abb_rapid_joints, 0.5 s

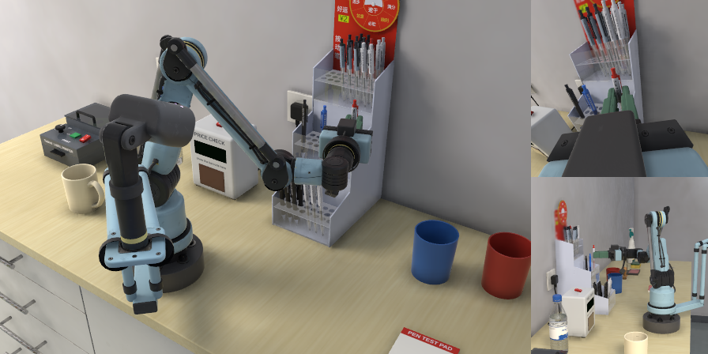R joints 19 18 141 90 84 -90, 409 83 1155, 43 90 0, 90 -43 0, 12. Camera 66 -976 1669, 13 86 -50, 99 -16 -2
MoveAbsJ [19.2,18.1,140.7,90.2,84.0,-90.0], vmax, fine, tool0;
g_MoveTo 11.8;

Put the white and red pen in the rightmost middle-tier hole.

MoveAbsJ [19.2,20.9,144.0,90.2,84.0,-90.0], vmax, fine, tool0;
g_MoveTo 0.0;
